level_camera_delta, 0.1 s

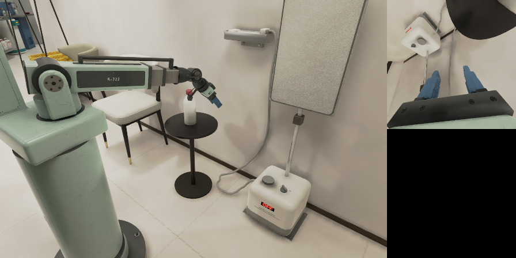R 108 515 1191, 54 80 26, -43 0 90, 56. Camera 1231, -1 49 87, 100 3 0

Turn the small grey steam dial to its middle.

R535537472499504500500
